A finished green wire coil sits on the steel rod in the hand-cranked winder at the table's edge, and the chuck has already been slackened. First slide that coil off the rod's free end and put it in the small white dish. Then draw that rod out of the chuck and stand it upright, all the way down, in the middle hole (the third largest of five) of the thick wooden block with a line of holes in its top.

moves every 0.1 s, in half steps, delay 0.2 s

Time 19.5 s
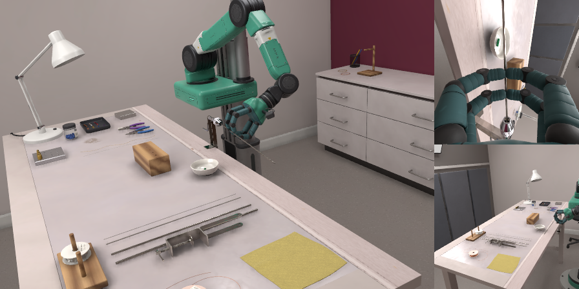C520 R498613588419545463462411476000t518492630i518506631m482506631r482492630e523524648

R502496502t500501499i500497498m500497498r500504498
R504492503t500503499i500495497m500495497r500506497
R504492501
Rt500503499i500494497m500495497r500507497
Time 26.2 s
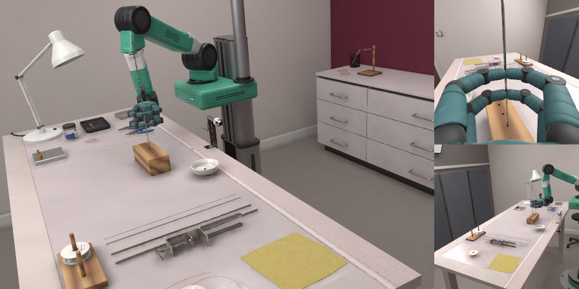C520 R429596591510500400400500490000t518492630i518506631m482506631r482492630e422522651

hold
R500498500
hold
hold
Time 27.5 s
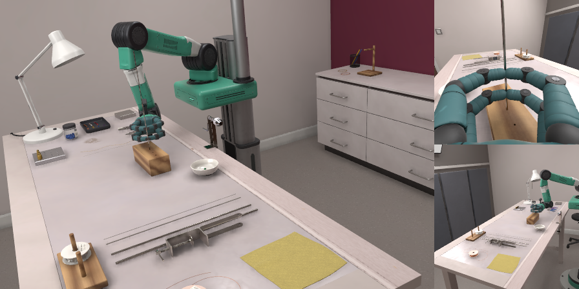C520 R429609591510499400400500490000t518492630i518506631m482506630r482492630e418534646

Rt500503498i500497499m500496498r500504498
Rt500499500i500499500m500499500r500501500
Rt500498500i500502500m500502500r500498500
Rt500495500i500505500m500505500r500496500
Rt500491500i500513500m500512500r500490500
Rt500493500i500511500
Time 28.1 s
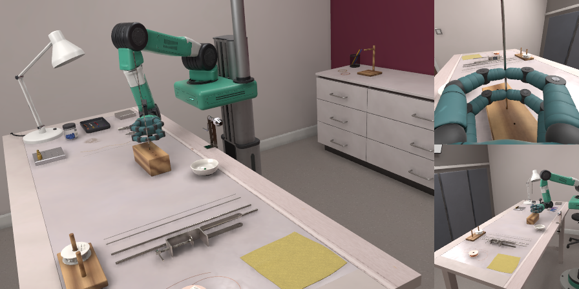C520 R429609591510499400400500490000t518491630i518506631m482506630r482491630e418535646

Rm500507500r500494500
Ri500503500
hold
hold
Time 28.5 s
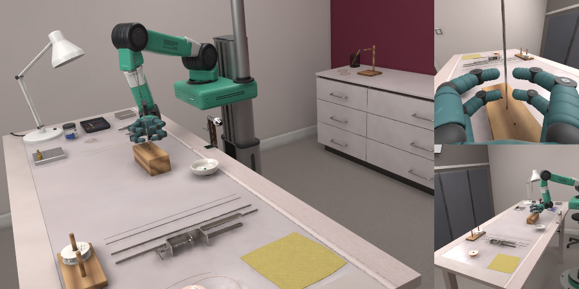C520 R429609590510499400400500490019t518483630i518518631m482517630r482483631e418535646

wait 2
R498494518508500501500t500489501i500511500m500512500r500489500
R497488535518500502500t500483503i500517503m500517503r500483503
R494478545527500502500t500484503
R496474545533500504500
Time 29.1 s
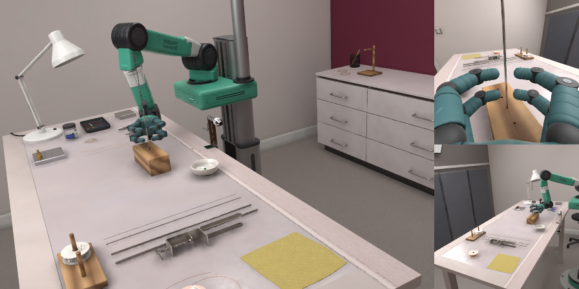C520 R429609593510503401400500490028t518478631i518522631m482522631r482478631e417530649

R497470541535500503500t500497501m500504501
R497468537537498503500
R497468535537498503500
R496470533535500503500
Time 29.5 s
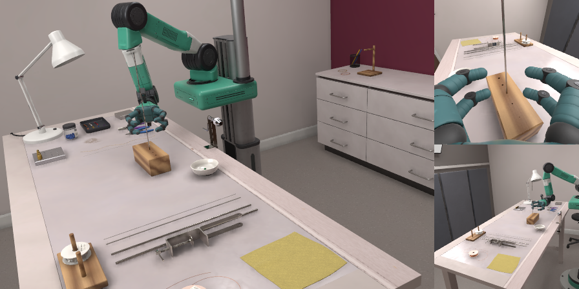C520 R428604602509526404400500491053t518465634i518534634m482534634r482466633e421509662

R498474527529500504500
R499480520523500503500
R499490510
hold
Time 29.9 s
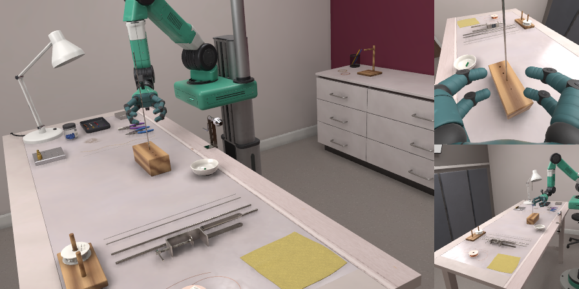C520 R427599608509546412400500490053t518466634i518534634m482534634r482466633e431494673

R500502500502500500500
hold
hold
hold
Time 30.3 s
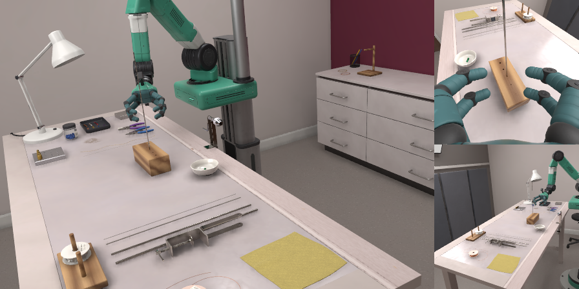C520 R427598609509550414400500490053t518466634i518534634m482534634r482466633e432493674

hold
hold
hold
hold
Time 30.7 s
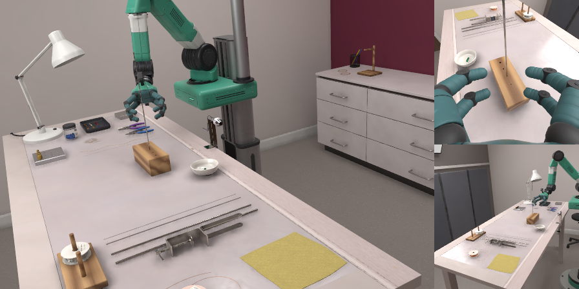C520 R427598609509550414400500490053t518466634i518534634m482534634r482466633e432493674

hold
hold
hold
hold
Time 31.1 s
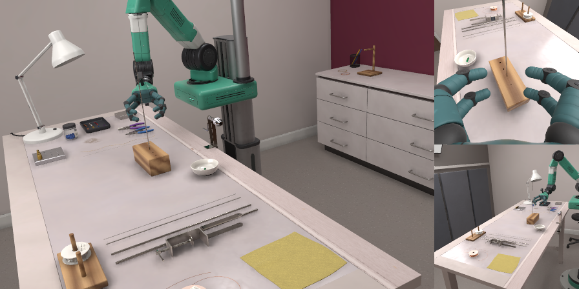C520 R427598609509550414400500490053t518466634i518534634m482534634r482466633e432493674

done
